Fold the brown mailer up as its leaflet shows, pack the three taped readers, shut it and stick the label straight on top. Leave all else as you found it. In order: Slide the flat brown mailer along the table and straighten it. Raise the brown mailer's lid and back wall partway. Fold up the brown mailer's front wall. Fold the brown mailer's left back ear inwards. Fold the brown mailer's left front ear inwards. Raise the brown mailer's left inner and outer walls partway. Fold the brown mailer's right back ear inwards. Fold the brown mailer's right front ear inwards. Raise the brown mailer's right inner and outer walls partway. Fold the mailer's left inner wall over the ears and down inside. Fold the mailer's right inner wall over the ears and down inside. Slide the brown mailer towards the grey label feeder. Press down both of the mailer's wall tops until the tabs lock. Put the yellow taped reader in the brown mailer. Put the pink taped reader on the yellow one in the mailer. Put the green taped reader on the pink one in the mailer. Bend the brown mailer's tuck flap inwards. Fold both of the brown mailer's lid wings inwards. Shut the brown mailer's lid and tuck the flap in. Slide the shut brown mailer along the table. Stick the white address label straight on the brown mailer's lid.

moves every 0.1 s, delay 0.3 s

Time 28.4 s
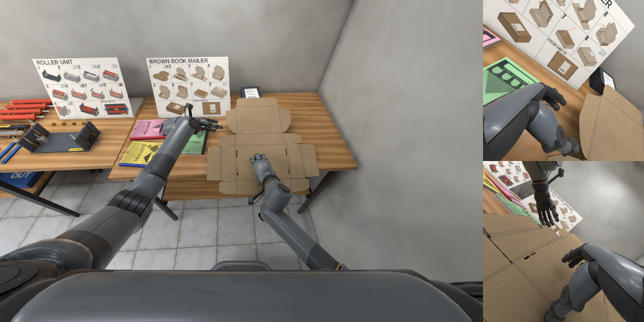C555 R518656348496588548475453584095t516491623i529602625m506602625r482602621e577621231 L471642405590537522539452421069t517496624i527410625m506410625r484410621e431604284 E500554

Rt501502501 L531499501
L534499501e510497505
R500500501499500500500 L533500502e504494506
R500501502495500500500 L527500501e504494507
R500501504490501499500 L521500501e506496504
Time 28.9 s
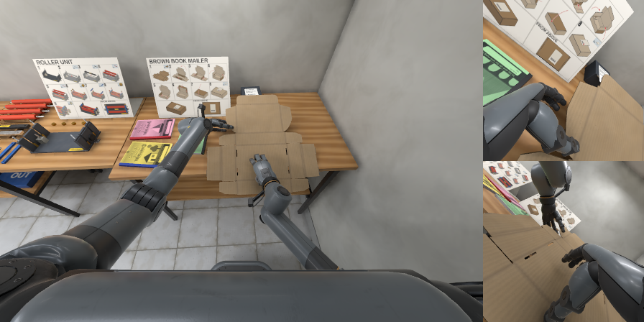C555 R518657348496586550475450583094t517491623i529602625m506602625r482602621e575622229 L484643407591535522538450422069t517496624i527410625m506410625r484410621e439603287 E500554

R500501505486501498500 L512501500
R499500505483500497500
R499498504482500497500t499500500 L500499500
R499497503482501498500
R500498503482500498500t499499500
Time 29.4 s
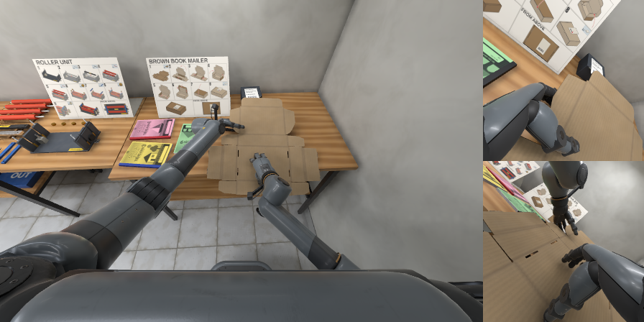C555 R518657349498594535475466591093t518492624i529602625m506602625r482602621e579621236 L495644407591536522538450422069t517496624i527410624m506410625r484410621e441600290 E500554

R500499504482500498500
R500501504481500497500
R500502504481500497500
R500503503484500498500m500498501
R500505501487501499500
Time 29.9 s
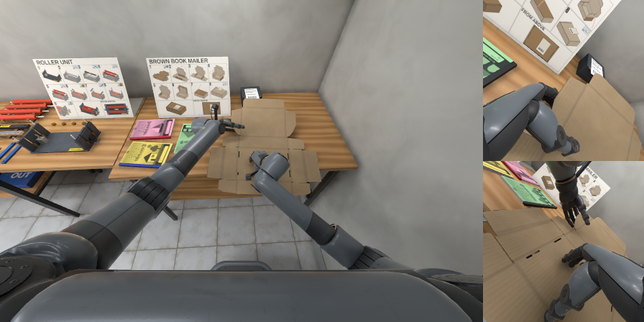C555 R518656350502600503474498597094t517492623i529602625m506603624r482602621e579618253 L495644408591536522538450422070t517496624i528410624m506410625r484410621e441600290 E500554

R500506499491501499500 Li500501501
Rm500497502
R501507498497500500500
hold
Rm500496502
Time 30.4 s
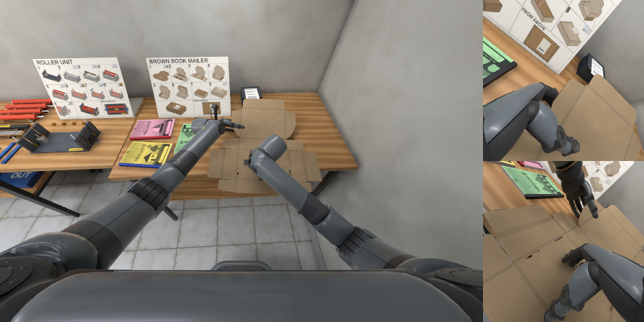C555 R518655351505598483475518595095t517492623i529602625m506604623r482602621e575616264 L495644407591535522538450422070t517496624i528409625m506410625r484410621e442600290 E500554

L504498499503501500500i500502500
Rm500496502 L507495496506503500500
Rm500496502 L510492494509505500500
R500508498 L512490492510506500500i500502500
Rm500499501 L510485486511505500500
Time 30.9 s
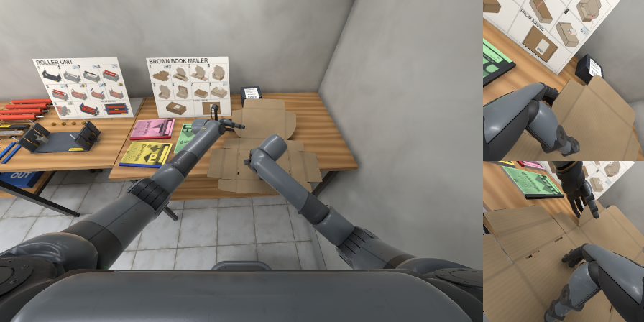C555 R518655351505598483475517595094t517492623i529602625m506602624r482602621e575616264 L496643407591535522537452420070t517496624i528410625m506410625r484410621e442601290 E500554

L504477479512502500500
Rm500504501 L500475472513500500500
Rm500506501 L500476468514500499500i500503500
Rm500507500 L501481465514501499500
Rm500508500 L502486463514501499500i500504500
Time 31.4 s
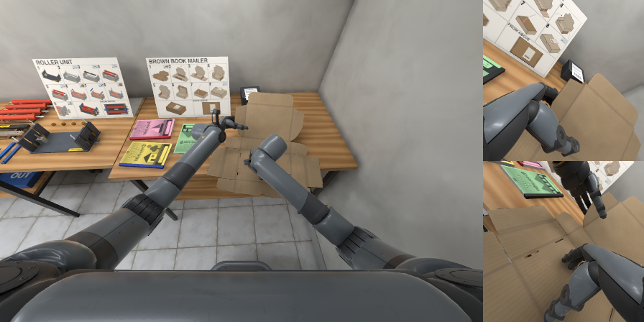C555 R518655351505598483475517595091t517492623i529602625m506596625r482602621e575616264 L500634399592531522532469410070t517496624i528409625m506410625r484410621e437607282 E500554

Rm500508500 L502492462514500499500
Rm500509500 L503496461515500499500
Rm500510500 L504502460515501499500
Rm500511500 L505507460514501499500
Rm500511500 L504510465512501499500
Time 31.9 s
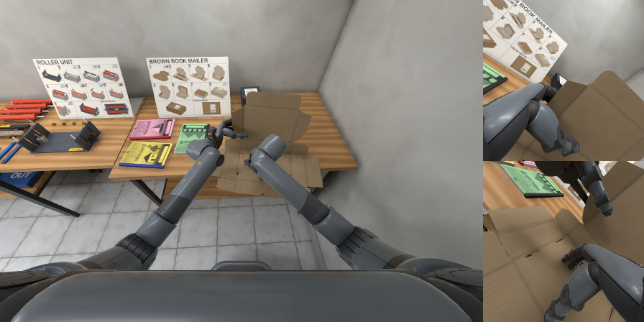C555 R518655351505598483475518595092t517492623i529602625m506597625r482602621e575616264 L500626380593523530532494406070t517496624i528410624m506410625r484410621e435619260 E500554

Rm500512500 L504511473510501500500
L503510482507501500500
Rm500512499 L502509490i500500501r500502500
L500504505498500500500
L499499521492500500500i500499501
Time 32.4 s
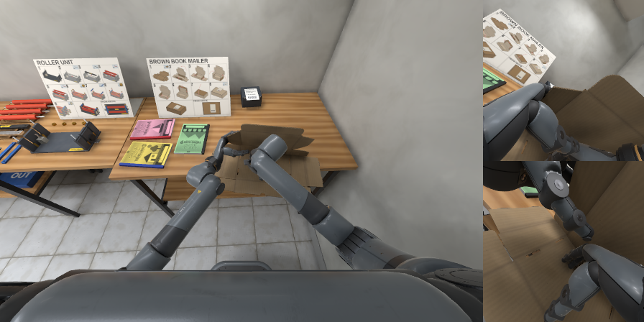C555 R518655351505598483475518595093t517492623i529602625m506600625r482602621e575616265 L501628362593515534531515406068t517496624i527413625m506410625r483409621e432622242 E500554

Rm500511499 L497496535487500500500i500499500
L495494543485500501500
L495497545484500501500i500499499e498489544
Rm500507499 L495502545484500501500i500499499e497485546
L490508543484500502500i500499499
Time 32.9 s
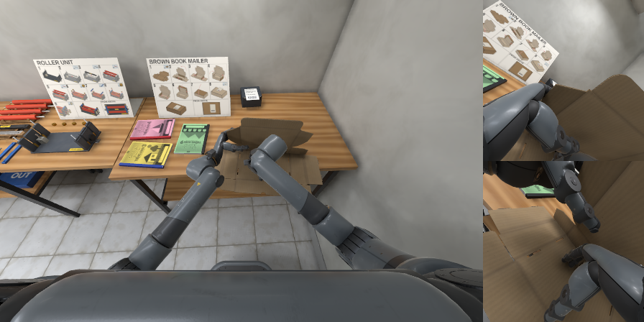C555 R518655351505598483475518595095t517492623i529602625m506604625r482602621e575616265 L500627370593518531531505405069t517496624i527411626m506410625r484410621e432622247 E500554

Rm500505499 L482511540485500502500
L471510531489499501500
Rm500503500 L461507519494499501500
L459504509497500501500
Rm500502501 L464501503499500500500
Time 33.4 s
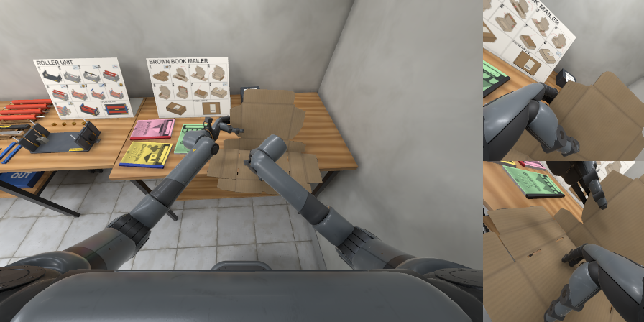C555 R518655351505598483475518595096t517492623i529602625m506606624r482602621e575616264 L494629392593528524531479407070t517496624i528410624m506410625r484410621e429613271 E500554

L477500501
Rm500501501
Rm500500501 L499501501
Rm500499501
hold
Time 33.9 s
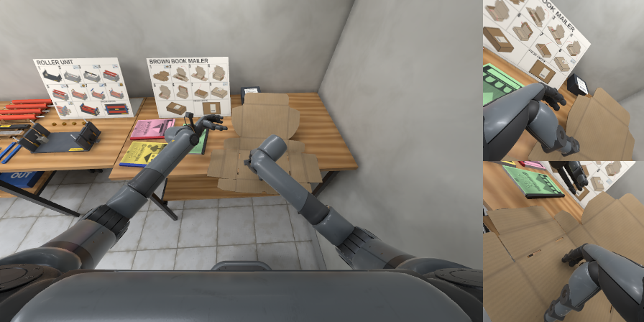C555 R518655351505598483475518595096t517492623i529602625m506606624r482602621e576616264 L477630395593528524531475408070t517496624i528410624m506410625r484410621e417606274 E500554

Rm500498501
hold
Rm500497501 L501502501
hold
Rm500497502
Rm500496502
hold
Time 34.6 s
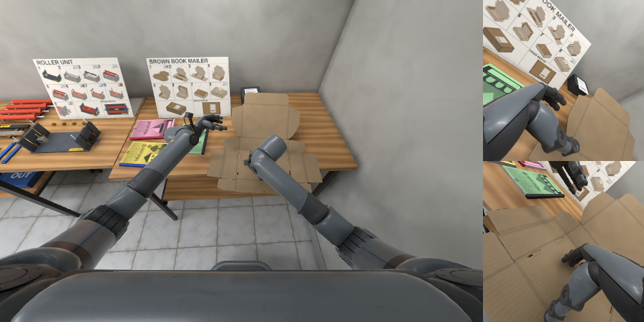C555 R518655351505598483475518595095t517492623i529602625m506605624r482602621e575616264 L477630395593529524531475408070t517496624i528410624m506410625r484410621e417606274 E500554

R501503499t500505500i500496500m500495500r500497500 L499500498501500501500t500498500i499506501m500504500r500504500
R501492500t500511500i499490500m500490500r501491500 L498500486505502504500t500492500i499511501m500509500r501509500
R501482502498498500500t500513500i499488500m500488500r501489500 L496499474509504507500t500489500i499513500m500512500r501512500
R501479503500491500500t500511500i499489500m500488500r501489500 L494497464513505508500t500490500i499511500m500512500r501512500
R502486502501485500500t500512500i499489500m500488500r501489500 L494497458514505509500t500490500i499511500m500512500r501512500
R504492504502482500500t500514500i499489500m500488500r501489500 L495498457514505510500t500491500i500505500m500506500r500505500
R506497507503482500500t500507500i499489500m500488500r501489500 L496498458514506510500t500491500i500505500m500506500r500505500
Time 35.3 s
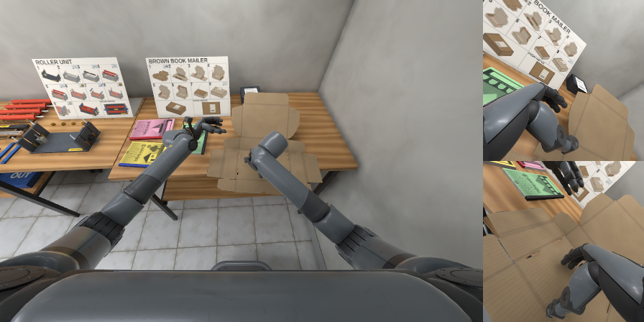C555 R518651350505598481473519594076t517502624i528593625m506596625r483594621e575615265 L476630389592533523530484406055t517490624i527420625m506418625r484418621e414608267 E500554

R508501509502482500500t500503500i500495500m500495500r500495500 L498499459514506510500t500495499i500506499m500503499
R509503510502482500500t500502500i500496500m500495500r500495500 L501502459514506510500t500500499i500502500m500501500r500501500
R510503511502482500500i500498500m500496500 L504503460514506510500t500498500i500502500m500501500r500501500
R510503510502483500500t500499500i500499500m500499500 L508504461514506510500t501487497i500506498m500504499
R510503511503483500500t500509499i499493499m500497499 L511506462514506509500t500498500i500499500m500501500
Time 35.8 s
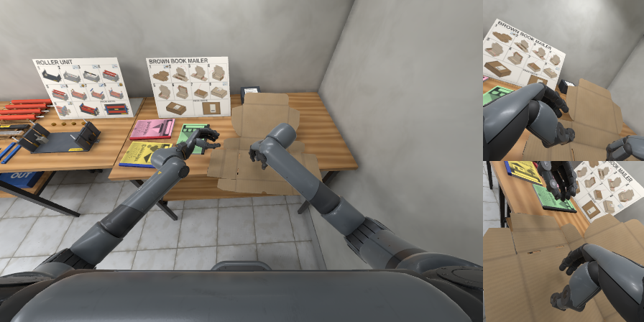C555 R521647354511599487445517582046t517515624i526577625m506579625r485579621e581612269 L474630366586544525521514403030t517477624i526431625m506430625r485430621e404610247 E500554

R510504510503482500500t500502500i500499500m500499500 L513508463514506509500
R510503510502482501500t500509499i500495499m500497499 L516510463514505510500
R510504510502482500500t500498500i500503500m500500501 L518511464514505510500
R509505511502482500500 L521511464514506510500
R509508509502484500500 L522513466514506510500
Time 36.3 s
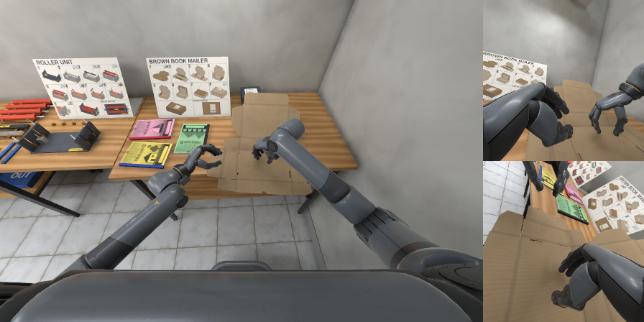C555 R526649360514599496420514559036t517521623i526572624m506575624r485576621e586606274 L478633345580553529505542409024t517473623i525433624m506432624r485430621e402609230 E500554

R507512507502488500500 L523514469514506510500
R504515504501493500500 L525515473514506510500
R501513501500497500500 L528516478514506510500
R500511500 L531517483514506510500
R500508500 L534519488513505510500
